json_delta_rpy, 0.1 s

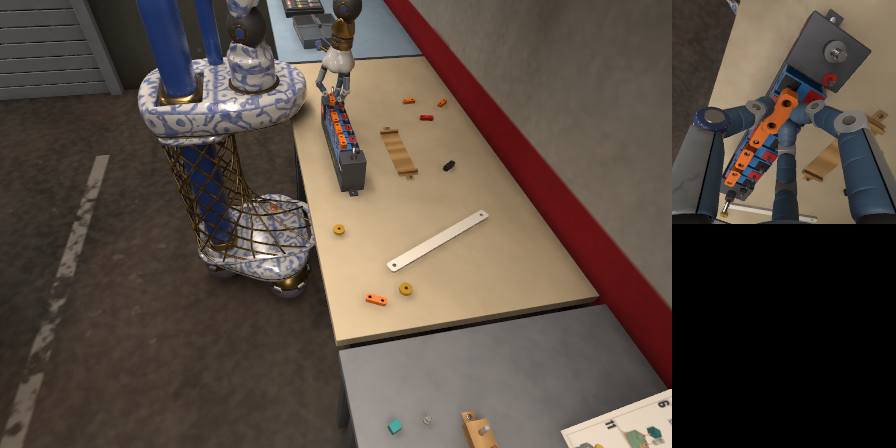R 286 -155 997, -11 0 -99, 99 -2 -11, 13, tips 0 -18 147, 9 9 144, -9 9 145. Base. Camera 72 -1174 1607, 15 64 -75, 98 -19 3

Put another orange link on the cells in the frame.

{"arm": {"position": {"x": 0.5, "y": 0.1, "z": -5.2}, "rotation": {"roll": 0.0, "pitch": -0.5, "yaw": 0.5}, "grip": 0.00}}
